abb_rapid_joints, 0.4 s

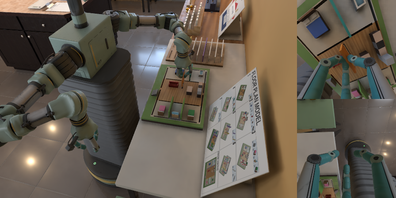R joints 116 94 -102 132 -126 126 20, 280 -432 210, 0 0 -100, -91 42 1, 44, tips 0 -30 147, 26 15 147, -26 15 147. L joints 74 44 -78 110 -145 120 30, 470 225 98, 2 6 -100, 99 12 3, 1, tips 0 11 145, 5 -5 144, -5 -5 143. Torso joints 389. Base. Camera 726 -774 928, -32 64 -70, 92 38 -8
T_ROB_R: MoveAbsJ [115.6,93.5,-101.9,132.3,-126.2,126.0,20.1], vmax, fine, tool0;
T_ROB_R: g_MoveTo 43.5;
T_ROB_R: Set_thumb [0.0,-30.0,146.7];
T_ROB_R: Set_index [25.6,14.8,146.9];
T_ROB_R: Set_middle [-25.7,15.0,146.8];
T_ROB_L: MoveAbsJ [73.6,43.8,-77.8,110.0,-144.7,120.0,30.4], vmax, fine, tool0;
T_ROB_L: g_MoveTo 0.9;
T_ROB_L: Set_thumb [0.0,10.6,145.1];
T_ROB_L: Set_index [5.2,-5.3,143.6];
T_ROB_L: Set_middle [-5.0,-5.5,143.2];
Set_torso [388.5];
Set_base [0.0,0.0,0.0];

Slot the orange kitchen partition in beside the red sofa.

T_ROB_R: g_MoveTo 43.6;
T_ROB_R: Set_thumb [0.0,-30.1,146.7];
T_ROB_R: Set_index [25.4,14.9,146.9];
T_ROB_R: Set_middle [-25.6,14.8,146.7];
T_ROB_L: MoveAbsJ [73.4,43.3,-78.8,109.2,-145.4,120.3,30.8], vmax, fine, tool0;
T_ROB_L: g_MoveTo 22.6;
T_ROB_L: Set_thumb [0.0,-13.0,129.4];
T_ROB_L: Set_index [-19.2,11.2,121.2];
T_ROB_L: Set_middle [19.0,10.6,121.8];
Set_base [0.0,0.1,0.0];
